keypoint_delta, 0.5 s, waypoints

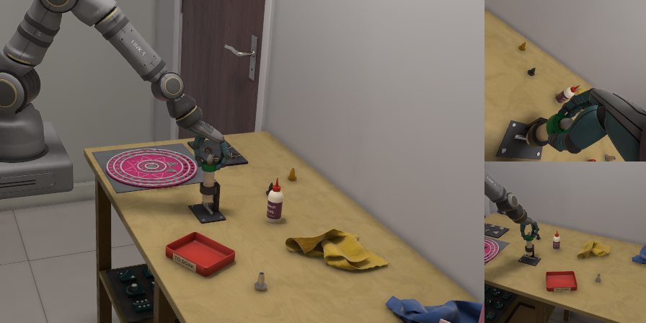R -32 681 1560, 0 100 0, 100 0 -5, 30, tips 14 18 104, 20 60 105, 5 61 105. Base. Camera 1618, 3 39 92, 100 -7 0

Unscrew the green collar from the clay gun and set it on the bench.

R501500499524499475477499527t500516496i499492498m500492498 B500500500
